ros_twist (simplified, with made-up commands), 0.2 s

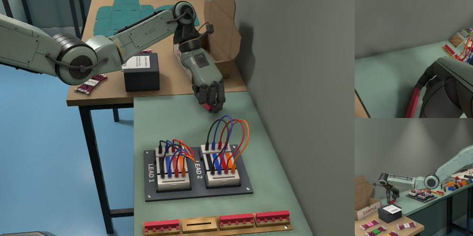R 688 288 18, 3 0 -100, 42 -91 1, 43, tips 20 14 143, 19 99 145, 8 53 90, -13 48 80. Base. Camera 516 -525 633, 8 77 -64, 100 -9 1

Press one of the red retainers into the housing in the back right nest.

twist: {linear: {x: 0.000, y: 0.000, z: 0.000}, angular: {x: 0.00, y: 0.00, z: 0.00}}
gripper: {position: 0.028}
thumb: {thumb_x: 0.001, thumb_y: 0.004, thumb_z: 0.035}
index: {index_x: 0.000, index_y: 0.006, index_z: 0.046}
middle: {middle_x: 0.000, middle_y: 0.000, middle_z: -0.006}
ring: {ring_x: 0.000, ring_y: 0.000, ring_z: 0.000}
cmd_vel: {linear: {x: 0.000, y: 0.000}, angular: {z: 0.00}}
